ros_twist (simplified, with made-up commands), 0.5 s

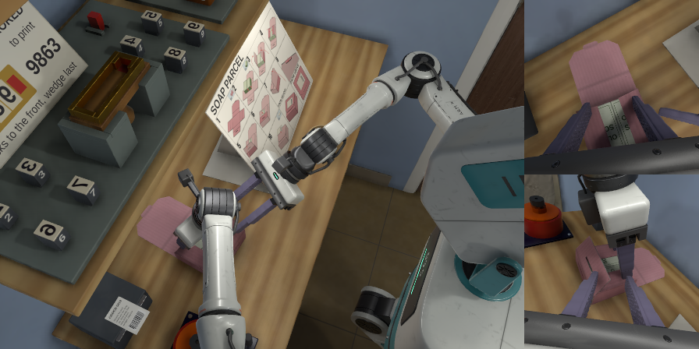R 543 5 80, 49 63 -61, 83 -54 12, 50. L 609 63 54, 37 -9 -93, -26 -96 -1, 76. Base. Camera 262 387 980, 26 -48 -84, -89 -46 -1

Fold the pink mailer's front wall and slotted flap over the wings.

right_twist: {linear: {x: 0.016, y: -0.003, z: -0.022}, angular: {x: 0.01, y: -0.01, z: 0.00}}
right_gripper: {position: 0.050}
left_twist: {linear: {x: 0.000, y: 0.000, z: 0.000}, angular: {x: 0.00, y: 0.00, z: 0.00}}
left_gripper: {position: 0.076}
cmd_vel: {linear: {x: 0.000, y: 0.000}, angular: {z: 0.000}}
